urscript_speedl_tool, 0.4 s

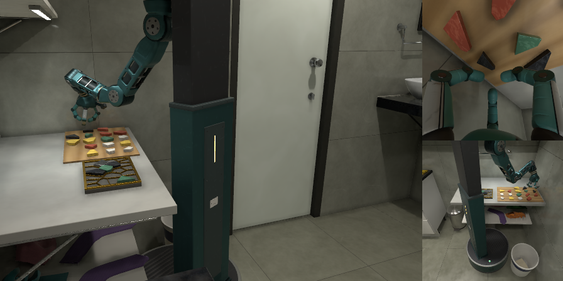R -613 408 1620, -25 96 15, -70 -7 -71, 33, tips 0 -25 137, 21 12 137, -22 12 136. Base. Camera 470, 0 29 96, 100 -1 0

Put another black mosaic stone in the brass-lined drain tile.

speedl(in_tool([-0.003, -0.053, 0.050, 0.05, 0.62, -0.50]), a=5)
rq_move(198)
set_thumb([0.000, 0.000, 0.000])
set_index([0.000, 0.000, 0.000])
set_middle([0.000, 0.000, 0.000])
set_base([0.000, 0.000, 0.000])
